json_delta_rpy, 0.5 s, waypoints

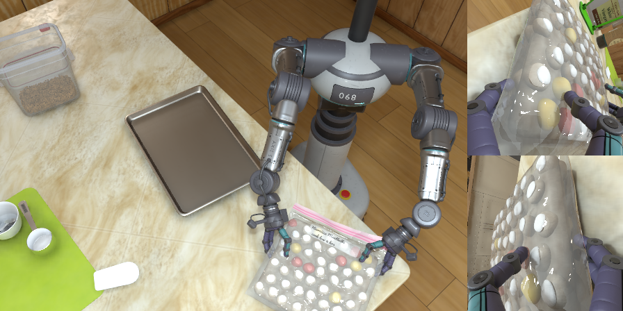R 563 -164 37, 81 30 -50, -25 -59 -76, 39, tips 0 -20 95, 8 30 97, -8 30 97. L 566 40 37, 57 -67 -48, -20 -68 71, 43, tips 0 23 95, 8 -32 97, -8 -31 97. Camera 981 -218 1020, -57 -7 -82, -12 99 -1

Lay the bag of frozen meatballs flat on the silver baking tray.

{"right": {"position": {"x": 0.6, "y": 4.0, "z": 40.1}, "rotation": {"roll": -1.5, "pitch": -1.9, "yaw": 0.5}, "grip": 0.28, "thumb": {"thumb_x": 0.0, "thumb_y": 25.2, "thumb_z": -11.3}, "index": {"index_x": 0.0, "index_y": -30.8, "index_z": -9.1}, "middle": {"middle_x": 0.0, "middle_y": -30.2, "middle_z": -9.3}}, "left": {"position": {"x": -0.8, "y": -4.4, "z": 35.6}, "rotation": {"roll": -0.3, "pitch": -2.6, "yaw": -0.5}, "grip": 0.33, "thumb": {"thumb_x": 0.0, "thumb_y": -26.2, "thumb_z": -11.2}, "index": {"index_x": 0.0, "index_y": 31.1, "index_z": -8.0}, "middle": {"middle_x": 0.0, "middle_y": 30.3, "middle_z": -8.1}}}
